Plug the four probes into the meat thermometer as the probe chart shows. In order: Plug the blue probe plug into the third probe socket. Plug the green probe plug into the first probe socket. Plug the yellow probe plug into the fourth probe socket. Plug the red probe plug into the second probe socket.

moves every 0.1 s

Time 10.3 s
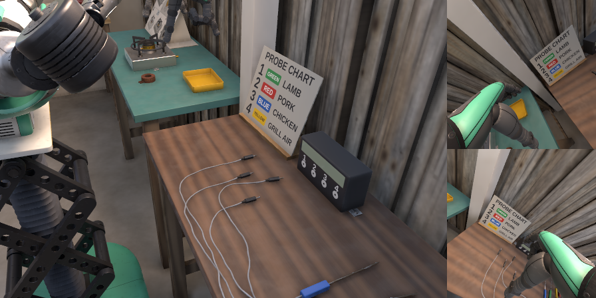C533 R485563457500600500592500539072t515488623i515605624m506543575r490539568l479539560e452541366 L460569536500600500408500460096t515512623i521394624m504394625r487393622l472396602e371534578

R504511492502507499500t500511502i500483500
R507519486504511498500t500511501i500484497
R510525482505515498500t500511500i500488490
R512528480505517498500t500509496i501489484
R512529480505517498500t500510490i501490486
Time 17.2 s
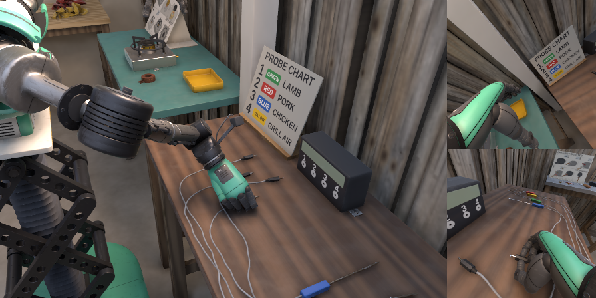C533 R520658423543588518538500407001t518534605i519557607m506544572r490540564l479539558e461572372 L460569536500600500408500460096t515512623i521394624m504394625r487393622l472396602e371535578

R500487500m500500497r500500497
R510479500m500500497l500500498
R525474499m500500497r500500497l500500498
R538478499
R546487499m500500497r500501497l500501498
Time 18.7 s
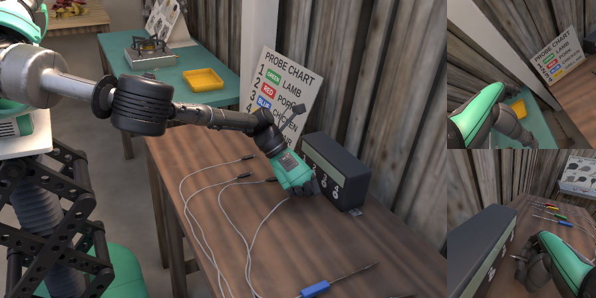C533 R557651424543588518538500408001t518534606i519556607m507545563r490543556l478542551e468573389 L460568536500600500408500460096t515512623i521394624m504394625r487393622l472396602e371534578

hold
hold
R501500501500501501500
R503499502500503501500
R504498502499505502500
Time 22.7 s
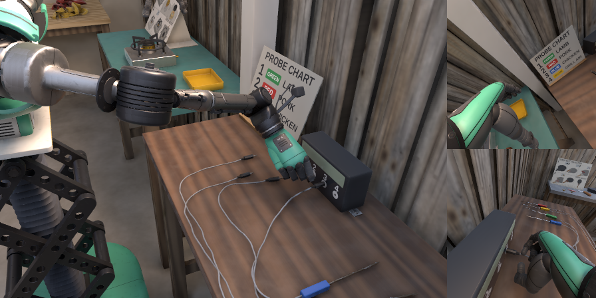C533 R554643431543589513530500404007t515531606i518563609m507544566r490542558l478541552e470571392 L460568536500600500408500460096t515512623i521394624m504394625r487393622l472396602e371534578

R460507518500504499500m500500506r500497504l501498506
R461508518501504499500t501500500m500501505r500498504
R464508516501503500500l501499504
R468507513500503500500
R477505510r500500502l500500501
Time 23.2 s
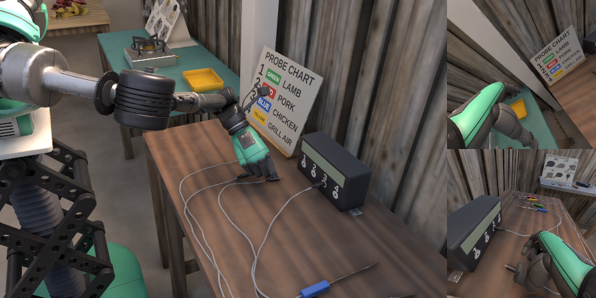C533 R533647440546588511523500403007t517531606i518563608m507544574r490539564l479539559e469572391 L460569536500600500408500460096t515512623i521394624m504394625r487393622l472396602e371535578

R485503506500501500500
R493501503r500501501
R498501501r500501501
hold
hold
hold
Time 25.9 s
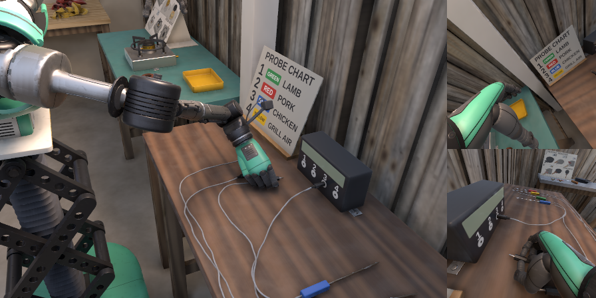C533 R537658443546588509520500402001t518534606i519557607m507544572r490540564l479539558e470578400 L460569536500600500408500460096t515512623i521394624m504394625r487393622l472396602e371535578

R500490499i500495498m500500497r500500497l501501497
R502482500500498500500t500505498m500500497
R505473500500494500500i501495498m500500497r500500497l500500498
R510473500500491500500t500506498i501494498m500500497r500500497l500500498
R515483501500488500500m500500497l500500498
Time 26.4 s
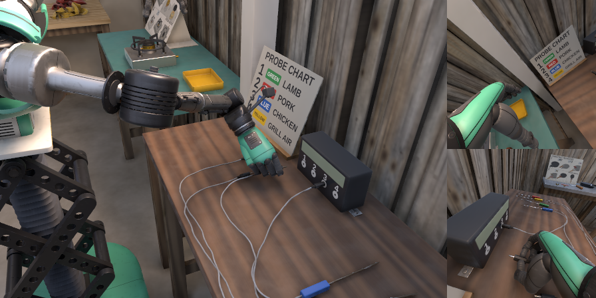C533 R539648443545588513528500404001t518534606i519557608m507544567r490540559l479540554e470573395 L460568536500600500408500460096t515512623i521394624m504394625r487393622l472396602e371534578

R518498503500489500500
R518510504500494500500t501507497i501494496m500500497r500501498l500501499
R515513506500497500500i501493496m500501498l500501499
R511508505
R506502503m500501499r499501499l500501499
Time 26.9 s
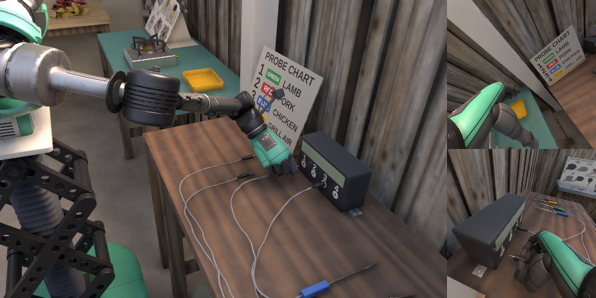C533 R548651446543589518539500408001t518535606i518556608m507545563r490541557l479541552e470575398 L460569536500600500408500460096t515512623i521394624m504394625r487393622l472396602e371535578

Rt500506497i501494497
Rt500504498i501496498r499502499
R500500499t500503498i501497498m500500501r500501500l500500501
Rm500499502r500501501
Rr500500502l501499502
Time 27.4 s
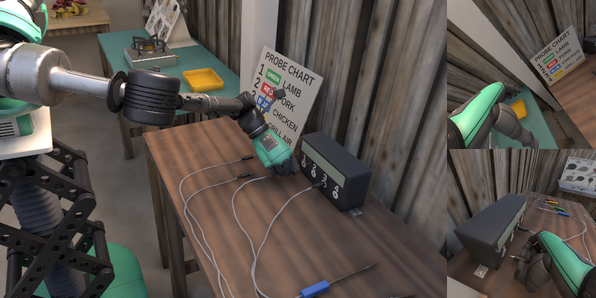C533 R548651446543588518539500408001t518534606i519557608m507545564r490542557l478542552e470575399 L460569536500600500408500460096t515512623i521394624m504394625r487393622l472396602e371535578

Rm500499502
R500499500
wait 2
Ri500496498
R502499501500503500500t500504499
R503499502500505501500
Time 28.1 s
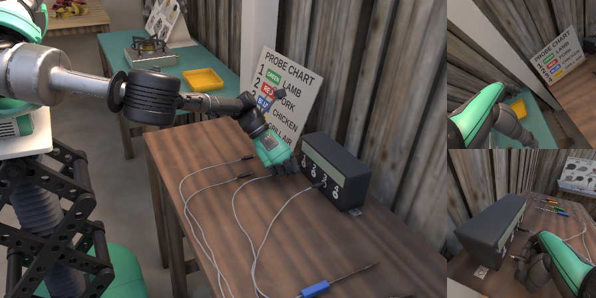C533 R549650446543588517537500407001t518534606i518557608m507544565r490542558l479541553e470575400 L460569535500600500408500460096t515512623i521394624m504394625r487393622l472396602e371535578

R503499503500504501500m500501499r500500499l500500499
R504499502499503501500
R504500501
R503500502
R503500502
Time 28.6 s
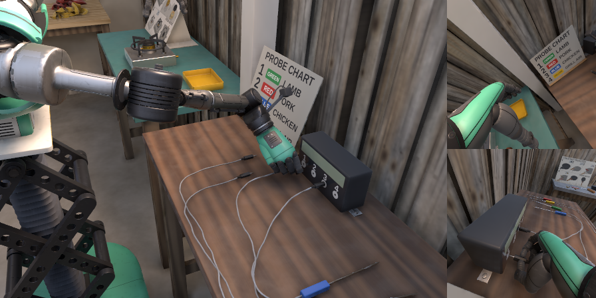C533 R551650447543589515533500405001t517535606i518557608m507545565r490542557l478541552e471576404 L460569536500600500408500460096t515512623i521394624m504394625r487393622l472396602e371535578

R504499501
R503499501t501504498
Rt502505497i501495497m500500499r500501499l500501500
Rt502506497i501494497l500501499
Ri501493496
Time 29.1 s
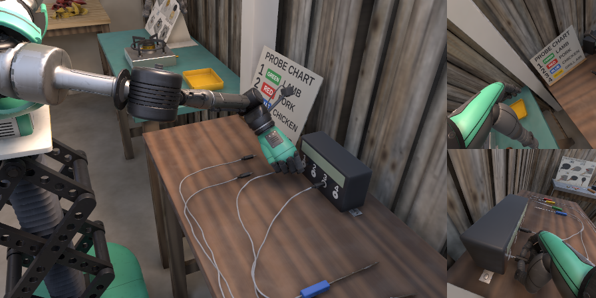C533 R551650447543589515533500405001t517535606i518557608m507545564r490542557l478541552e471576405 L460568536500600500408500460096t515512623i521394624m504394625r487393622l472396602e371535578

Rt502507497m500500499
R499500500r500500499
R497500499
R496500498t501506497
R496499498t501504499i501496498
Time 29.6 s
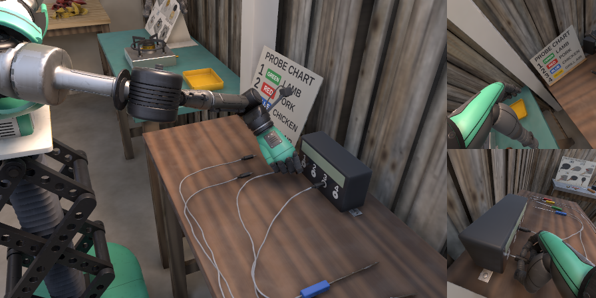C533 R551650447543589515533500406001t518535606i518557608m507545563r490543556l478542551e471576404 L460569536500600500408500460096t515512623i521394624m504394625r487393622l472396602e371535578

Rt501503499m500500501r500500501l501500501
Rm500500502
Rt500503498r500500502l501499502
hold
R500500500
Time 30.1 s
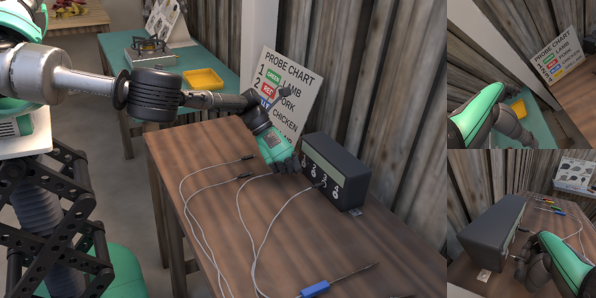C533 R550650447543589515533500406001t518534606i519556608m507545565r490543558l479541553e471576403 L460569536500600500408500460096t515512623i521394624m504394625r487393622l472396602e371535578

R501500500500497499500
R502500500501494499500
R503499500501495500500
R503499501500498500500
R504499502
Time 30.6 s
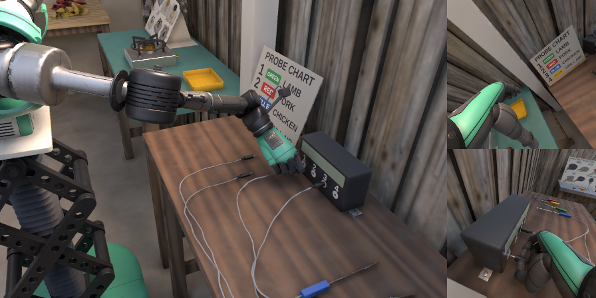C533 R551650447542589518538500408001t518534606i519556608m507545565r490543558l479541553e471575402 L460568535500600500408500460096t515512623i521394624m504394625r487393622l472396602e371535578

R504500502
hold
hold
Rt501504498r500500499l500500499
Rt501503499
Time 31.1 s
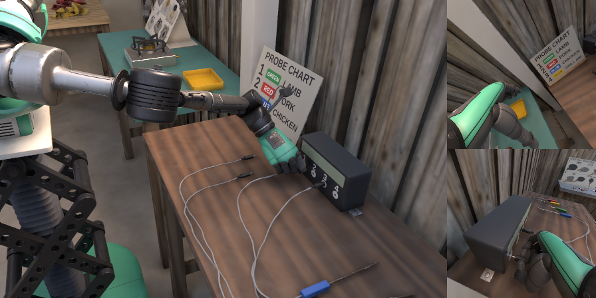C533 R552650447543589518538500408001t517534606i519557608m507545565r490543558l479541553e471576403 L460568535500600500408500460096t515512623i521394624m504394625r487393622l472396602e371535578

R501499501t501505498i501495497m500499501r500499500l500500501
R503499502t502509496i502491495l500500501
R505499503t502515492i503486491
R505499503t503519489i503482488m500501499r500501499l500501499
R505498503t504521488i504481486m500501498
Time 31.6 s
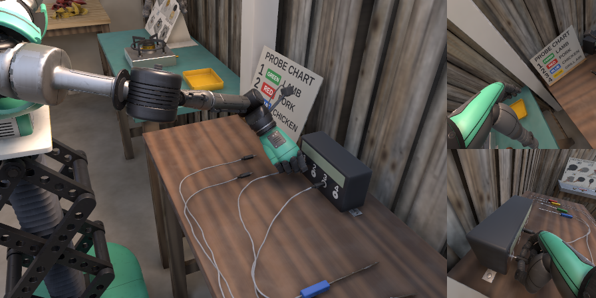C533 R553650448543589517538500408000t517535606i518556608m507544566r490542558l478541553e471576404 L460568535500600500408500460096t515512623i521394624m504394625r487393622l472396602e371535578

R504499503t504522487i505480485r500501498l500501498
R504499503m500500498
R505499503
R506499504i505479484
R506499504
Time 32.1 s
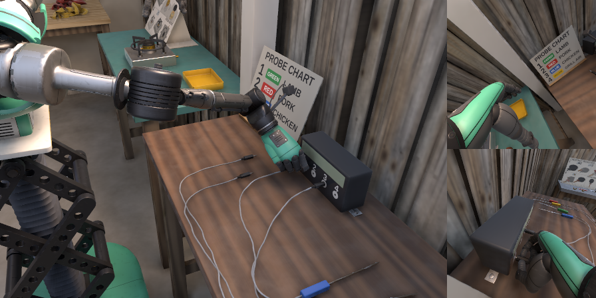C533 R554650449542589517538500408000t515536606i518557609m507545563r490543556l478542551e471576406 L460568535500600500408500460096t515512623i521394624m504394625r487393622l472396602e371535578

hold
R506498504
R506498505
R505498505
R505498504
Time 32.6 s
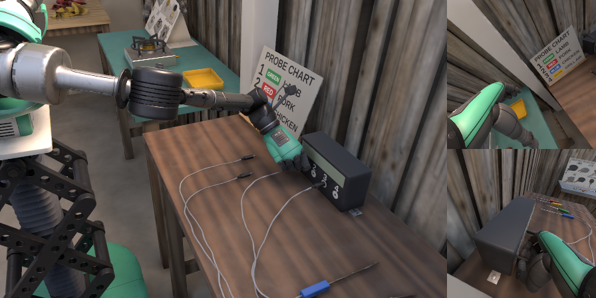C533 R555650449542589517538500407000t515536606i518557609m507545563r490543556l478542551e471577407 L460568535500600500408500460096t515512623i521394624m504394625r487393622l472396602e371535578

hold
hold
hold
R501498502t505516491i504483488
R498499500t502506498i501494497
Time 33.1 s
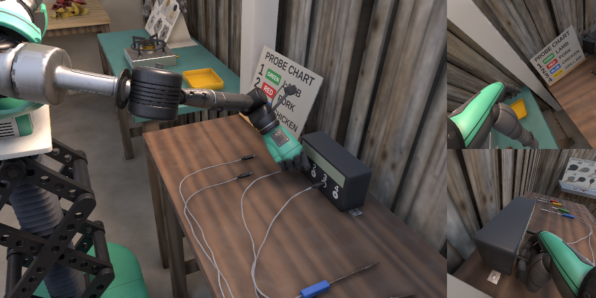C533 R555650449543589517538500408000t515536606i518557609m507545563r490543556l478542551e471577407 L460568535500600500408500460096t515512623i521394624m504394625r487393622l472396602e371535578

R498499499t500499500i500501500
R498498500t500498500
R498492499t500497500i500502500
R494486498t500497500i500502500
R481483496500499500500t500496500i499506499m500500502r500499501l500499501
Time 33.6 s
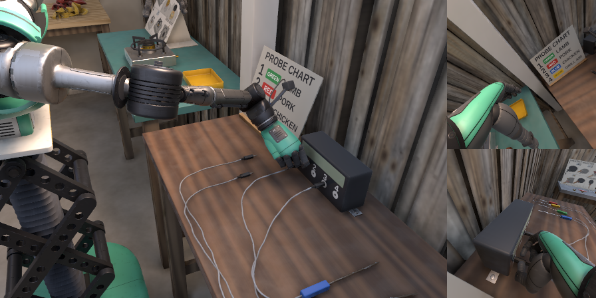C533 R553645449543589518539500408004t515533606i518560609m507545563r490543556l478542551e471574404 L460569536500600500408500460096t515512623i521394624m504394625r487393622l472396602e371535578

R467484495500498500500t501498500i499504499m500499506r500499504l500500503
R457493494500497500500l500499504
R451503494500496500500t502500500i500500499m499500506r500499507l501497504
R449508494500496500500m499500506l501498505
R450508494501497500500r500499505
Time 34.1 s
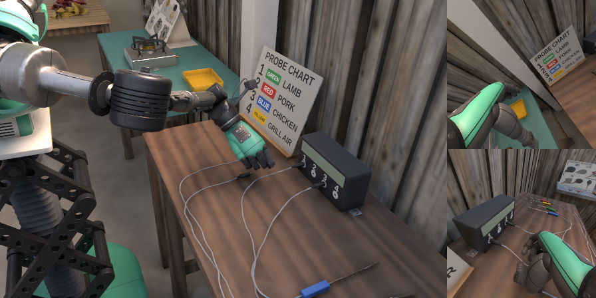C533 R528644446542588521544500410007t517531606i518563608m506544572r490541564l478539557e468571387 L460569536500600500408500460096t515512623i521394624m504394625r487393622l472396602e371535578

R455508494501497500500
R461507495500497500500l500500502
R471506497m500500501
R481504498500499501500
R491502499
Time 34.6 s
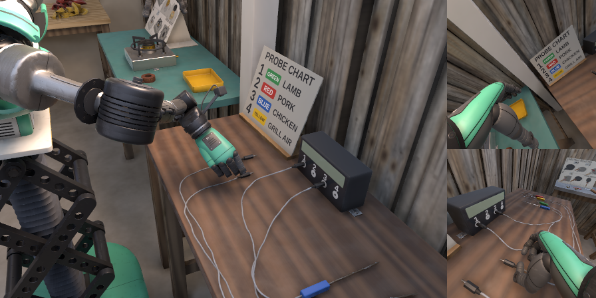C533 R512647444542588523548500412007t517531606i518563608m506543574r490540566l478539560e465572380 L460569536500600500408500460096t515512623i521394624m504394625r487393622l472396602e371535578

hold
hold
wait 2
R508508505500501500500t500497500i500502500
R515516510500503500500
R514519510499503500500
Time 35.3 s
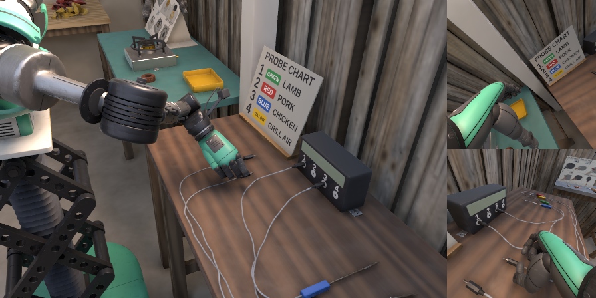C533 R514650445542588522547500412009t517530606i518564608m506543574r490540566l478539560e466574384 L460568535500600500408500460096t515512623i521394624m504394625r487393622l472396602e371534578

R510518506500502500500
R505515502
R500510500
hold
R499501500
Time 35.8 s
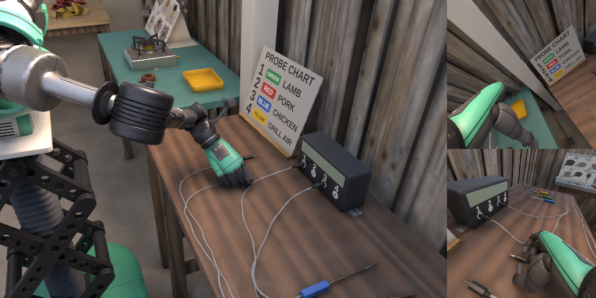C533 R518658447542588521544500410011t517529606i518565608m506543574r490540566l478539560e467577388 L460568535500600500408500460096t515512623i521394624m504394625r487393622l472396602e371535578

hold
hold
Rt500505500i500495500
hold
Ri500495500
Ri501495500
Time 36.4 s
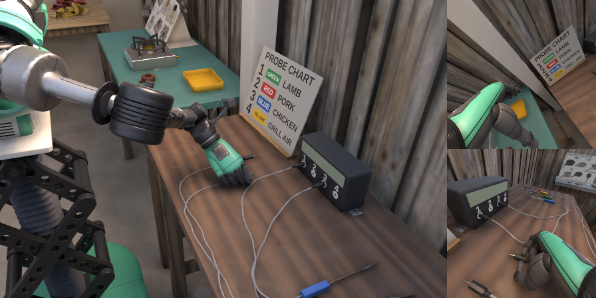C533 R518658447542588521544500410004t518533606i518561608m506543574r490540566l478539560e467577388 L460569536500600500408500460096t515512623i521394624m504394625r487393622l472396602e371535578

Rt500501500i501495500
Rt500501500i501495500
Rt500498500i500499499
Rt500501499i500498498m500500499r500500499l501500499
Rt501505497i501496497m500500497r500500497l501500497
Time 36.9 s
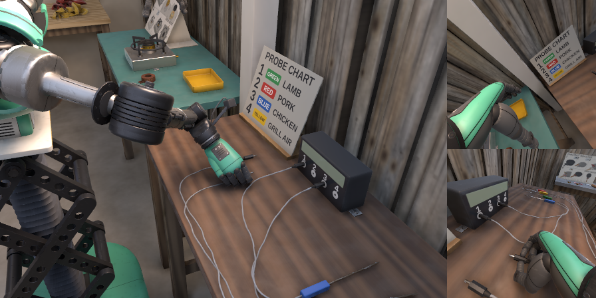C533 R518658447542588521544500410002t517533606i519557607m506543573r490540565l479539559e467577388 L460569536500600500408500460096t515512623i521394624m504394625r487393622l472396602e371535578

Rt501507497i501495497
R500496500m500500497r500500497l501500497
R500488500t501506498i501494498m500500497r500500497l501500497e501492499
R506481495m500500497
R516475486501501500500i501493498m500500497r500500497l500500498
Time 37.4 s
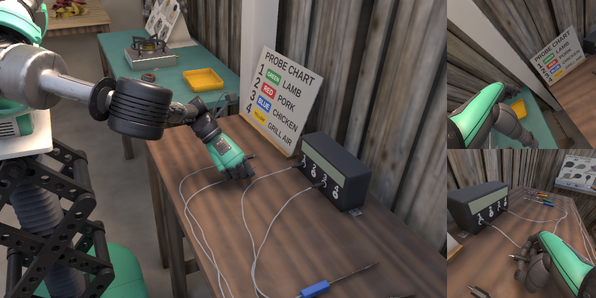C533 R520652446542588521544500410000t518535606i519556608m506543568r491540561l480539555e467574387 L460569536500600500408500460096t515512623i521394624m504394625r487393622l472396602e371534578

R524478477502502501500t501507497m500500497r499500497l500500498
R531487470503502502500
R535494466503501502500i501493496m500500497r500501498l500501498
R536496466503501501500
R536495466504502501500
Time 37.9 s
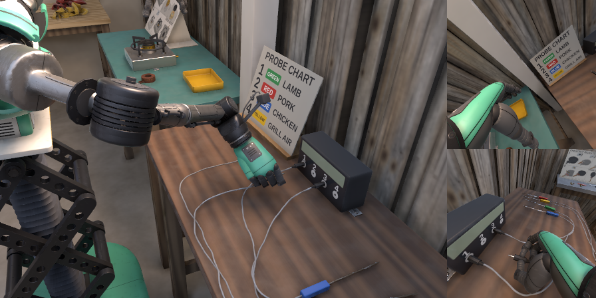C533 R537647429540588525541507409000t518534606i519556608m506543564r491541558l479540552e464570377 L460569535500600500408500460096t515512623i521394624m504394625r487393622l472396602e371534578

R535495466504502501500m500501498r499501499l500501499
R535496467503502501500
R536498467503502501500
R533504475503501501500r500501499l500501499
R527513488
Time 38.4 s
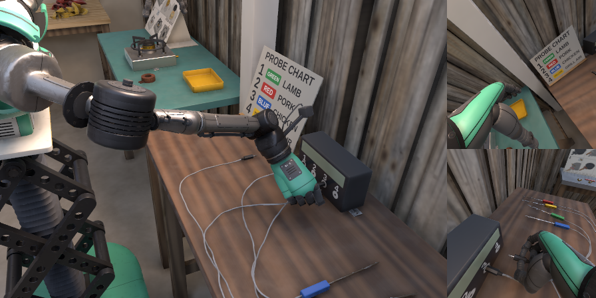C533 R556647413538588529538514409001t518534606i519556608m506544563r490542556l478541551e463571375 L460568535500600500408500460096t515512623i521394624m504394625r487393622l472396602e371534578

R520514500
R513509504
R507503504
R503500502
hold
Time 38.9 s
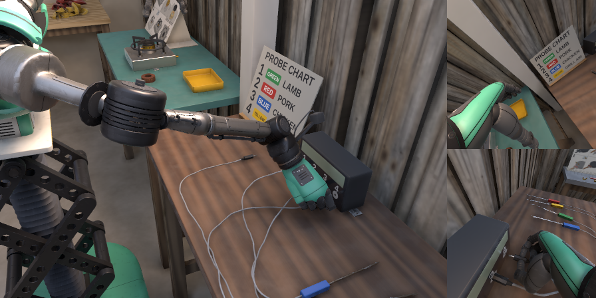C533 R562650414539587529538513409001t518534606i519556608m506544563r490542556l478542551e466574382 L460569536500600500408500460096t515512623i521394624m504394625r487393622l472396602e371534578

hold
hold
hold
R501500501499502502500
R503500502498506504500
R504499503498507504500
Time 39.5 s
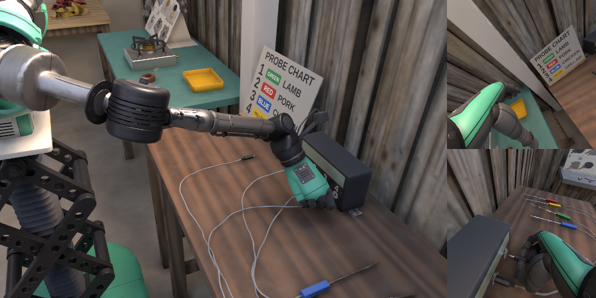C533 R562650415537589526534513407001t518534606i519556608m506544563r490542556l478542551e467574385 L460568535500600500408500460096t515512623i521394624m504394625r487393622l472396602e371534578

R504499503
R504500502500501501500
R504500501
R503499501
R502499501
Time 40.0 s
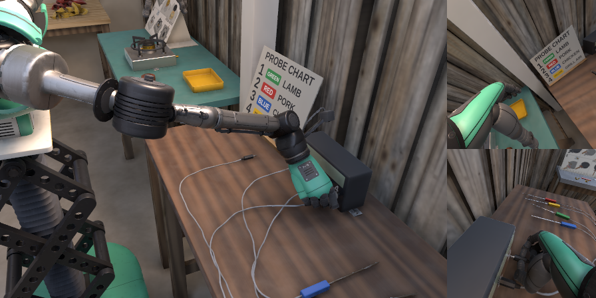C533 R564650416536590525531513406001t518534606i519556608m506544563r490542556l478542551e468575390 L460568535500600500408500460096t515512623i521394624m504394625r487393622l472396602e371534578

hold
hold
Rt502510495i501491495r500501500l500500501
R503499501t503516491i502485491m500500501r500500501
R505499502t504522486i504481486
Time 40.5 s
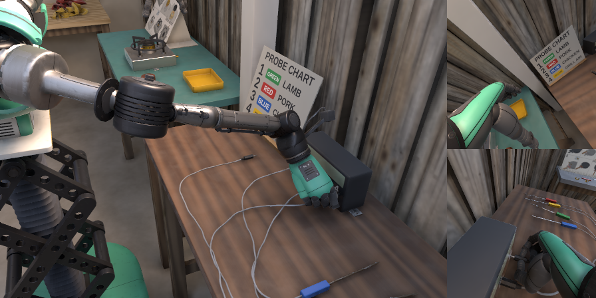C533 R565650416536590524531513406000t517535606i519556608m506544563r490542557l478542551e468575391 L460568535500600500408500460096t515512623i521394624m504394625r487393622l472396602e371534578

R506499503i504480486
R506499503t504523486m500501500r500501499
R505499502l501500499
R506499502
R506500503
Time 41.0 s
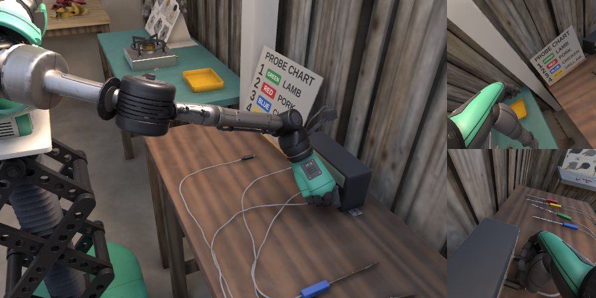C533 R566650416536590524531513406000t516536606i518556609m506545563r490543556l478542551e469576393 L460568535500600500408500460096t515512623i521394624m504394625r487393622l472396602e371534578

R506499503
R506499504
R507499505
hold
R505499504
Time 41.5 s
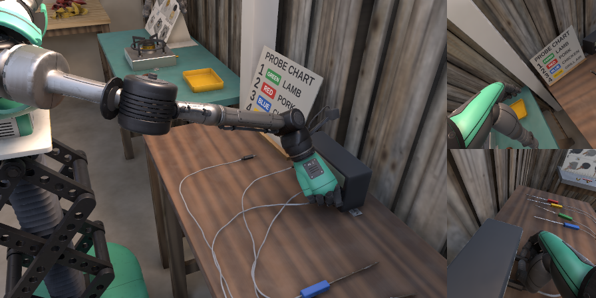C533 R567650417536590524530513406000t515536606i518557609m506545563r490543556l478542551e469576395 L460568535500600500408500460096t515512623i521394624m504394625r487393622l472396602e371534578

R506499504
hold
R506499505t507521486i505479484m500500499
hold
Rt505521486
hold
R505499504t504516490i504483488
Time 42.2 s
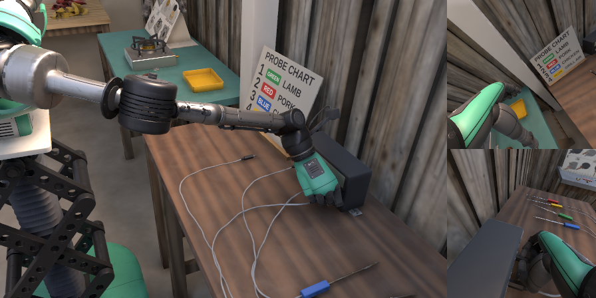C533 R568650417536590524530513406000t514536606i518557609m506545562r490543556l478542551e469577396 L459568535500600500408500460096t515512623i521394624m504394625r487393622l472396602e371534578

R502499502t502506498i501493497
R498500499t501499500i500501500
R497500499t501498500
R498499500t500497500i500502500
R498493500t500497501i500502500
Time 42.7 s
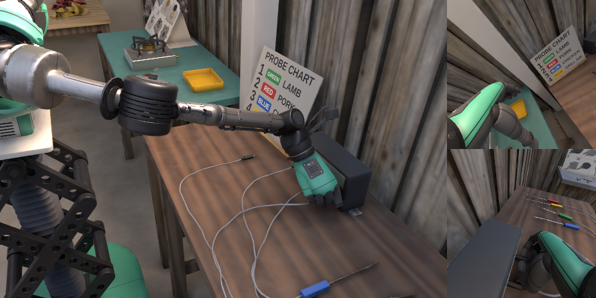C533 R567650417536590525531513406004t515534606i518559609m506545562r490543556l478542551e469576394 L460569536500600500408500460096t515512623i521394624m504394625r487393622l472396602e371534578

R495486501t500495500i499506499m500499502r500499501l500499501
R486481507499499499500t501498500m500499506r500499502
R476481516t502499500i500503499r500498506l500498505
R469489525499499499500m500500506r500499504l500499504
R467499531498498499500m500500506
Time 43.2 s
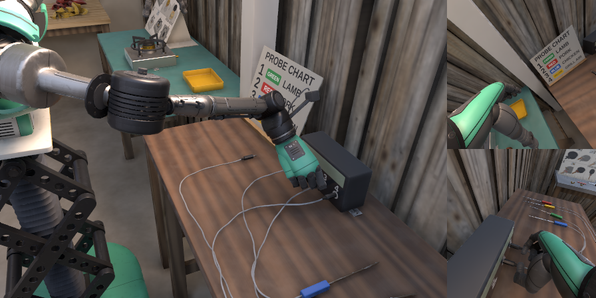C533 R556642425538590524533511406008t517531607i518564608m506544569r490541561l478540555e468571386 L460568535500600500408500460096t515512623i521394624m504394625r487393622l472396602e371534578

R466505533498498498500t501500500i500499500r500498503l501498503
R465505534498498498500m500499504r500498503l501499503
R465505534498499499500m500500502r500499503
R465505534498499499500m500500501r500500502
R465505534498498498500l500500501
